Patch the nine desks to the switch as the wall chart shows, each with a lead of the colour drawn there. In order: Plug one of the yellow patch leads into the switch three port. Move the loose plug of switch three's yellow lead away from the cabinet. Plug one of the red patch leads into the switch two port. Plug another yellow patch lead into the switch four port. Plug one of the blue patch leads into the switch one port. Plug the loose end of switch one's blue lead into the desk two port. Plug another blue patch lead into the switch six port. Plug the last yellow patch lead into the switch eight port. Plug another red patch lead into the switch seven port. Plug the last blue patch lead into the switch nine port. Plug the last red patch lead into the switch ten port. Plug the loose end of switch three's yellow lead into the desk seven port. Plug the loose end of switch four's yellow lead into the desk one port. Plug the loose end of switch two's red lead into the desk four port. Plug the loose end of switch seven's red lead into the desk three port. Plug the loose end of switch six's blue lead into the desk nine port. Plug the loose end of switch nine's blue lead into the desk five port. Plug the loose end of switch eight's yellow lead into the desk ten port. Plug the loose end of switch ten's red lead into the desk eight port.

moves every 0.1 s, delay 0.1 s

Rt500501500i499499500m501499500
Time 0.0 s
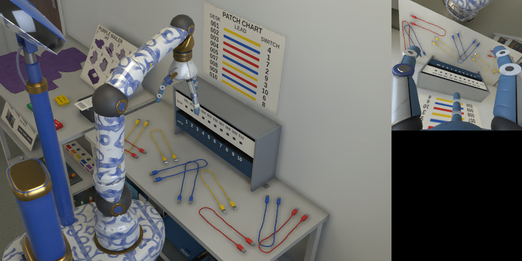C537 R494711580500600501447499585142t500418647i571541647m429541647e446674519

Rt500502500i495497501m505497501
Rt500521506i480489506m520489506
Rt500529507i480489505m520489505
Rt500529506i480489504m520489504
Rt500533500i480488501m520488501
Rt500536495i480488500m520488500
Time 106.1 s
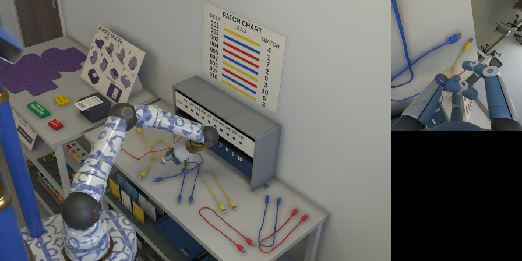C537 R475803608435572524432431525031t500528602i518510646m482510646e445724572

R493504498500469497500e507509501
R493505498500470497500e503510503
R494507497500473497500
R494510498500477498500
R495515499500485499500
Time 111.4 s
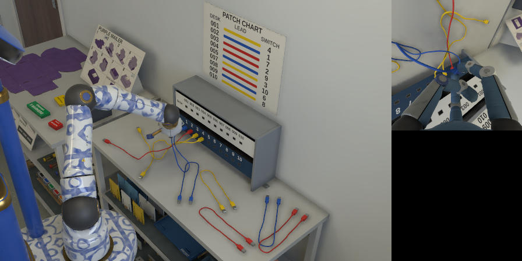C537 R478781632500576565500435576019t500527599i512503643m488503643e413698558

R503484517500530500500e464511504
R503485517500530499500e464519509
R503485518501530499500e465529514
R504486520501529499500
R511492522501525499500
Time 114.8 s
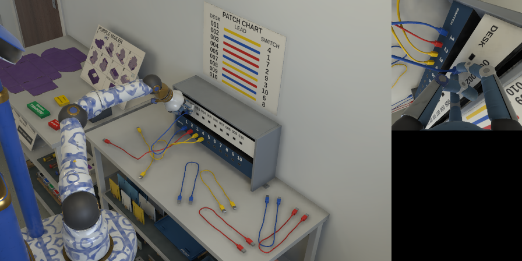C537 R494774654550576541558435550019t500528602i512501642m488501642e401728576

hold
hold
R503501502502500497500
R506501504505500494500
R507501506506500492500
R509501506506500492500
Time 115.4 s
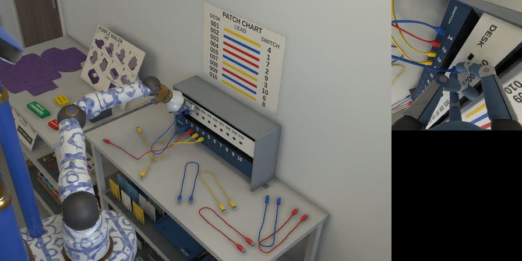C537 R494774655553573543555431547019t500528602i512499641m488499641e399729576

R510501507504500494500
R510500507
R508500506501500499500
hold
R503502501
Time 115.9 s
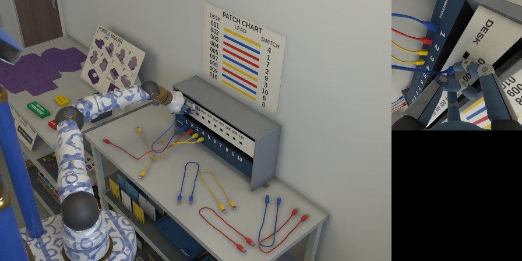C537 R497774657558566548550425543021t500528603i512494638m487493639e398731576

R499503498
R496504496
R495503495
R497502497
hold
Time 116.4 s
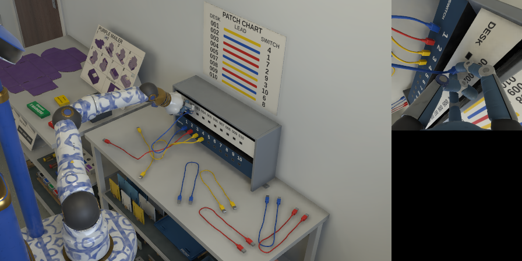C537 R495775656558565548549424543019t500528602i512500641m488499642e395730575

hold
Ri504503498m496503498
Ri508504499m492504499
Ri508504499m492504499
Rt500500498i508504498m492504498
Ri505505503m495506503
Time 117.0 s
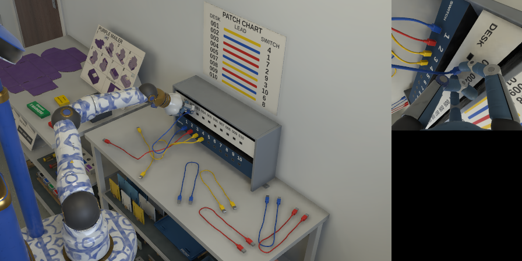C537 R495775655558566548549424543027t500528603i518504641m482504641e395730575

Ri500504504m500505504
Ri495502503m505502503
Ri496501503m504501503
Rt500500501i498501503m502501503
hold
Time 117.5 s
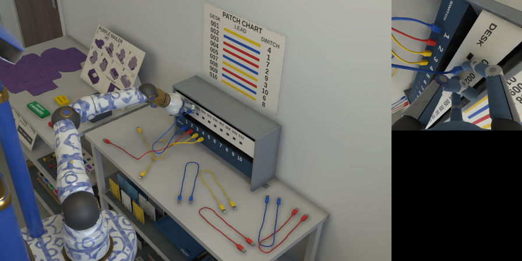C537 R495775655559565548549424543031t500528601i519509644m481509644e395730575

Rt500500501
Rt500500501i500502501m500502501
R500499499i500503502m500503501
R495492495
R488482490i499504502m500504501
R480473484i499501500m500501500
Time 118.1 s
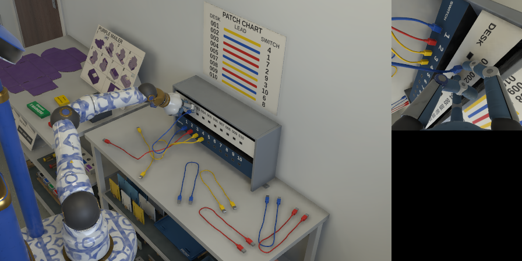C537 R494774655558565548549424543032t500528602i518512648m482512647e394729574

R474468479i500498498m500499499
R476472480i500497498m500498499
R487485489
R498496497m500499500
hold
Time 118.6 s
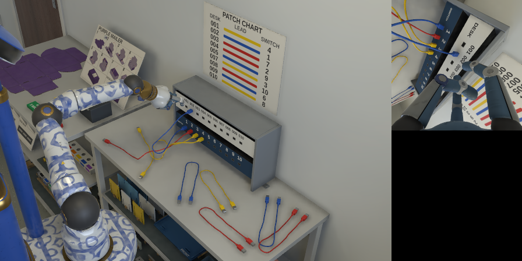C537 R484760646558565548549424543031t500528602i518510646m482511646e383721566

R497496497500500500500
R487486489
R478476482
R473471478
R474473478
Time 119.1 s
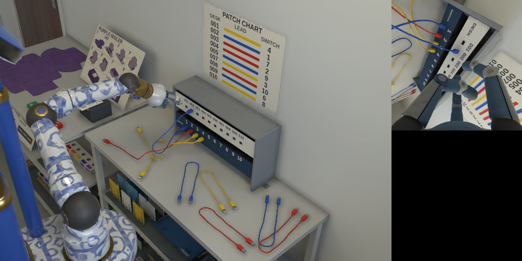C537 R479755642558565548549424543031t500528602i518510646m482511647e378718562

R479478482
R485484488
R493492494
hold
hold
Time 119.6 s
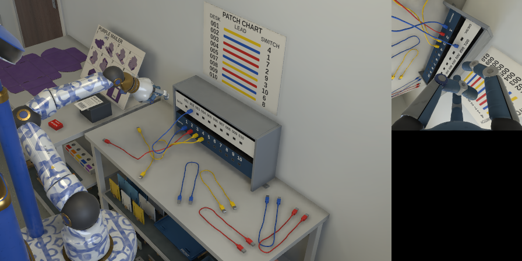C537 R469745634558565548549424543031t500528602i518510646m482511647e370715553

R500500500
R500500499500498501500
R499501497500493501500
R499502494499488500500
R499503491499482500500
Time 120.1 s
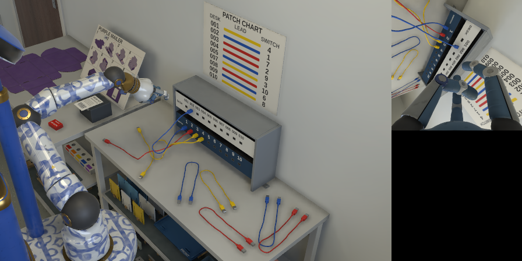C537 R469745633556566551548425545031t500528602i518510646m482511647e371712551

R498504489499477501500
R499505487499473501500
R498505487498470501500
R498506488498469501500
R498505488498469500500
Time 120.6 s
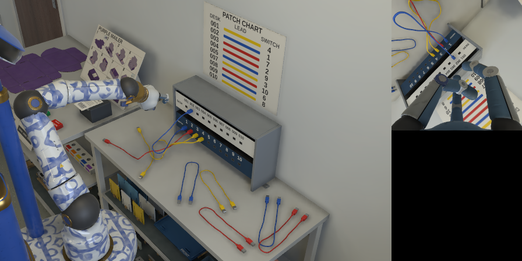C537 R467748628528567568524426563031t500528602i518510646m482511647e387689536

R498505488498469500500
R498504488499469500500
R498504489499469500500
R498504489498470500500
R498506489498470500500
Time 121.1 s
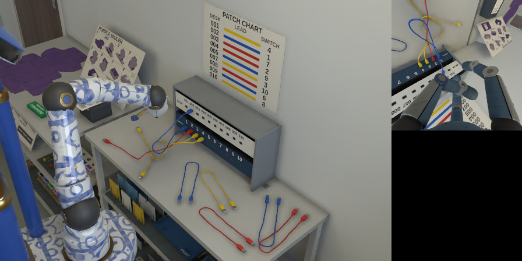C537 R465750622487568572486427567031t500528602i518510646m482511647e410681533

R498506489498469500500
R498506490498469499500
R498507490498469499500
R498507490498469499500
R497507490498469499500e522521526
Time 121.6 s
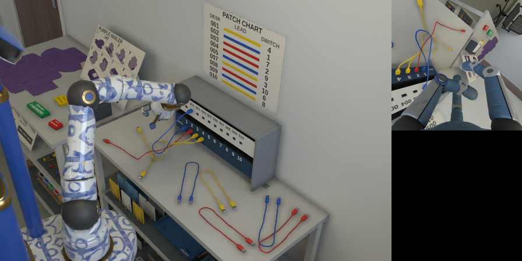C537 R462753616452571552451429551031t500528602i518510646m482511647e423687545

R496506491499469499500
R496506491499470500500e523517515
R496506491499470500500e526512506
R496506491499470499500e525509502
R497506490500470498500e519511505
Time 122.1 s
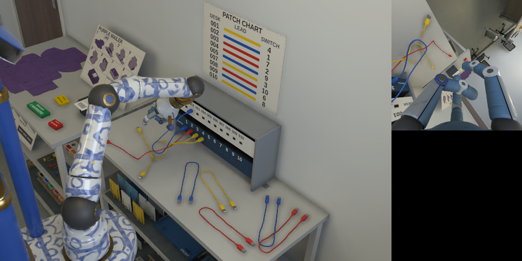C537 R460756610433572517430431517031t500528602i518510646m482511647e436696554

R499508488500470498500
R503513486500470499500
R508519482500469499500e510516511
R515527477500469498500e510514509
R521532473500470498500e505514510
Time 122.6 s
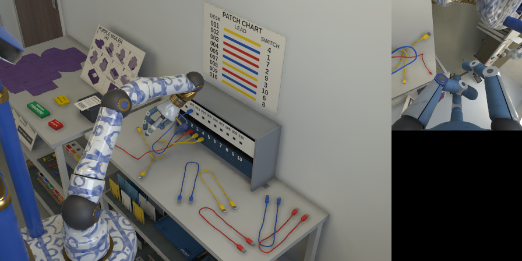C537 R461762601436574479431432476031t500528602i518510646m482511647e443704559

R524535471500469498500e500514512
R525536470500469498500
R525536469500469498500
R525537469500469498500e486508511
R525538469501469498500e473513518
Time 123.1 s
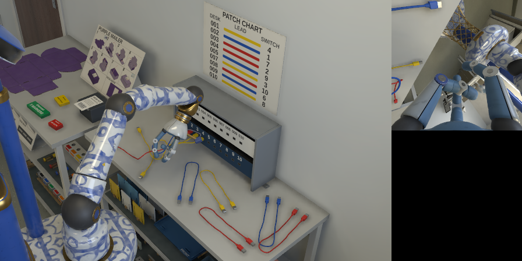C537 R474781585458575449453434442031t500528602i518510646m482511647e444710564

R527537474501470498500e471520521
R534537485501474498500e481530522
R538536498501481498500e495540522
R536532512501490498500e507549520
R528528518e513550515
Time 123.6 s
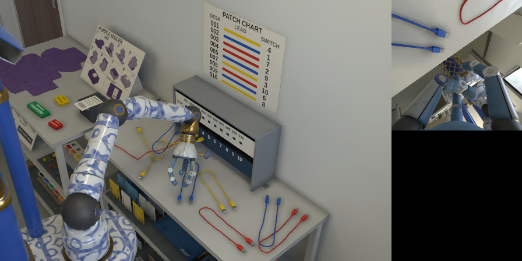C537 R491801574486576437486435425031t500528602i518510646m482511647e436723574

R516525513e510538509
R507521506e502527506
R502511502e499512503
hold
R500500500
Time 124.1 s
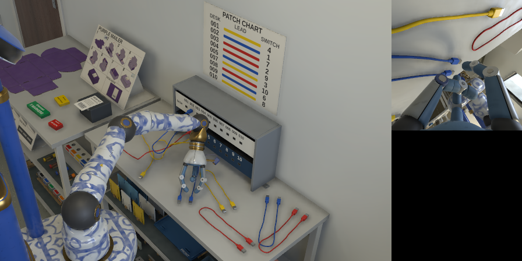C537 R499812580489576436487435425031t500528602i518510646m482511647e440742579

hold
R500501499500499500500
R499503495500498500500
R498508493500498500500
R499514495
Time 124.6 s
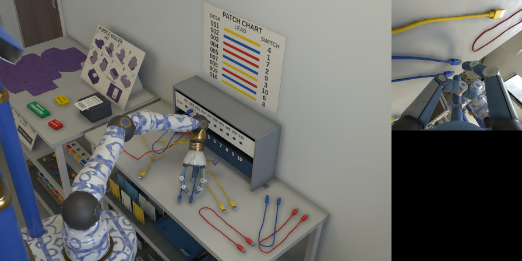C537 R499813579490577437488436424031t500528602i518510646m482511647e439741579

R500517498
R500514499
R500509499
hold
hold
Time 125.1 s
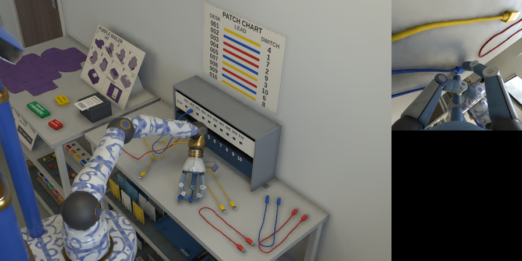C537 R499820578490576436489436424031t500528602i518510646m482511647e439744580

hold
Ri494496501m506496501
Ri487492493m513492493
Ri487492493m513492493
Ri487493492m513492492
Ri486495492m514495492
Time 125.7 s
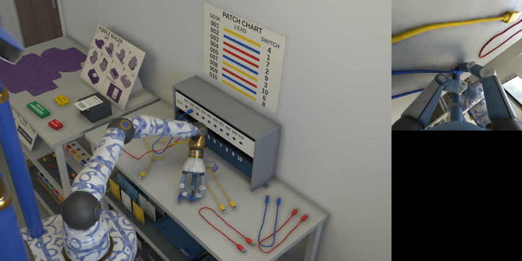C537 R499820578490577436489436424021t500528602i513505644m487505644e439744580

Ri485497492m515497492
hold
Rt500500498
Rt500499497
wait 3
R499489500
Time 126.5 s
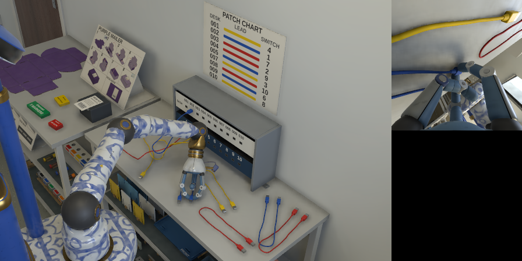C537 R499820578490577436489436424020t500527599i512504644m488504644e439744580

R499475501
R496461502
R493453505
R488448508500505500500
R487449510499512500500
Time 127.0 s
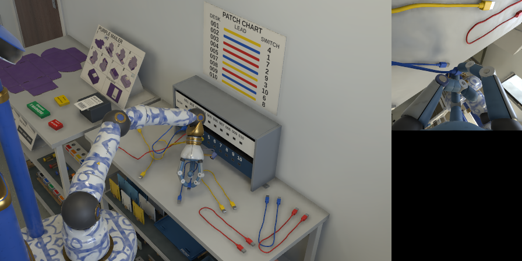C537 R497803579490577437488436424019t500527599i512504644m488504644e436736579

R490465509499522500500
R493483507499529501500
R496495505500532501500
R497499504500533501500e532496487
R497500504500533501500e532488483
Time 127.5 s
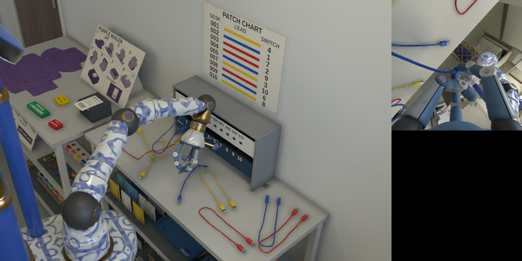C537 R491790584464577447456436437019t500527599i512504644m488504644e444731575

R497500504500533501500e525487484
R496500504500533501500
R496500503501533501500e510486489
R497500503501533501500e508480486
R497500503501532501500e506475483
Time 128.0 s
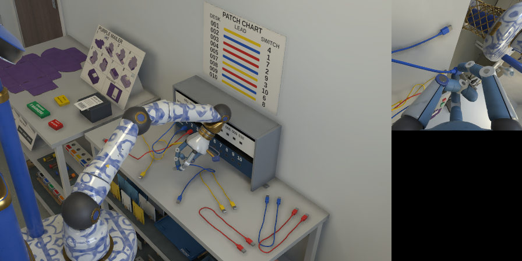C537 R489790587439576478429435474019t500527599i512504644m488504644e455725568

R496500504500532500500
R495499504500532500500
R495499504501532500500
R497499503501532500500
R499500505500532501500
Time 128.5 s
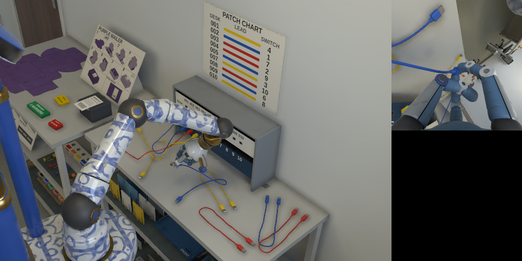C537 R486790590436575516427434519019t500527599i512504644m488504644e454713561

R501501507500532501500
R504502509500532500500
R506502510500531500500
R509502512501531500500
R510503514501532500500e482490498
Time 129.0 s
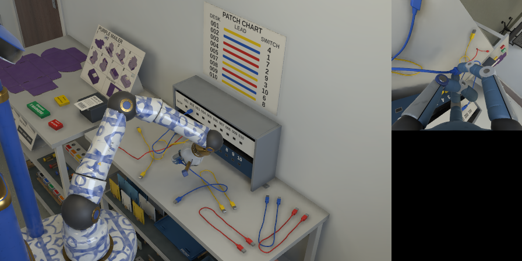C537 R489791596456575550451434556019t500527599i512503643m488504644e447704557

R510503513500532500500e479491500
R510503514500532500500e477490499
R510503514500532499500e476491499
R510503514500532499500e474492500
R509503515501532500500e473494501
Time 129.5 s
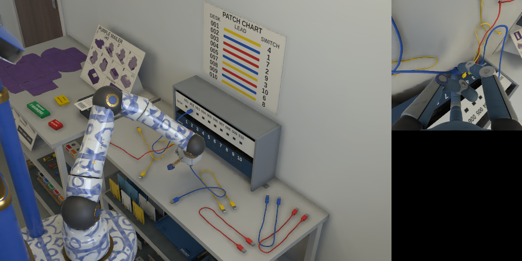C537 R495793604491575566491433574019t500527599i512503643m488504644e437699557

R510503515501532500500e473497502
R510503516500532499500e471500504
R509503517500532499500e471503506
R509503517500532499500e474506508
R512504519500531499500e479509510
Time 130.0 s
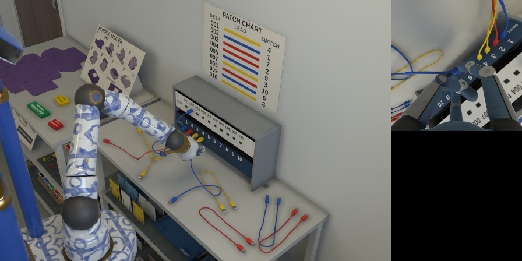C537 R502795612530574560535433566019t500527599i512503643m488504644e423698558

R516507523501527499500
R520512525500521499500
R521513521500512499500
R518510517
R510506511
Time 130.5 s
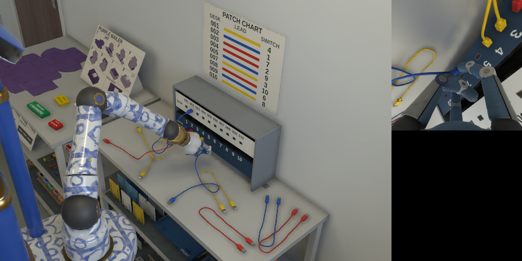C537 R512801622550574544557433548019t500527599i512503643m488504644e422704564

hold
hold
hold
hold
hold
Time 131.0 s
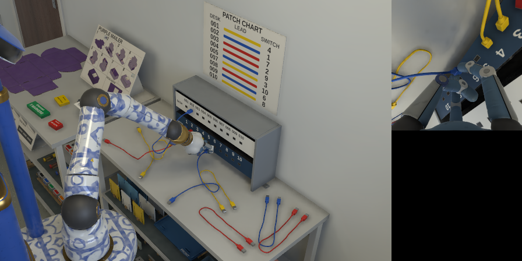C537 R513802624550574545556433549019t500527599i512503643m488504644e424706566

hold
R501499501
hold
R500499500
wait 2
R503500503499501500500t500501503e501502501
R506499506499502500500e506502501
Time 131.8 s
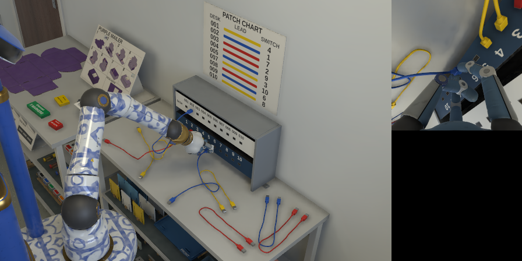C537 R513801624550574545556433549019t500527599i512503643m488504644e424706566

R507499506e506502500
R506498504t500500499e504502501
R505499504t500500498e503504503
R506499505500500499500e502505504
R504500503e502504502
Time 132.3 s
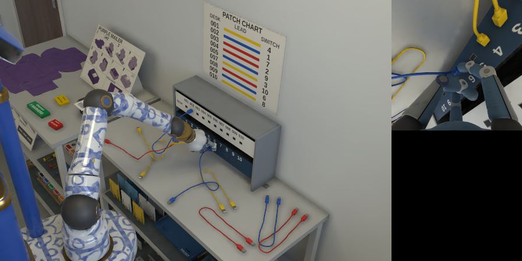C537 R517801627551575543557433548020t500528601i512503643m488503644e427708566

R502500502e501501501
Re501500500
hold
hold
Rt500500502i487498497m513497497
